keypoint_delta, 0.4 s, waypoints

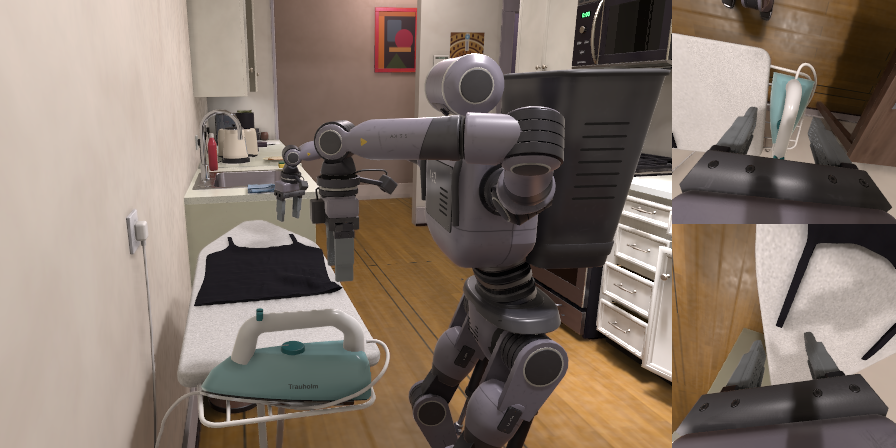R -167 415 1728, -10 99 9, -72 0 -69, 56. L 3 287 833, 1 100 -1, 16 -1 -99, 72. Camera 1364, 0 25 97, 100 1 0

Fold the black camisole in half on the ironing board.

R495545516500499501500499501 L500500500
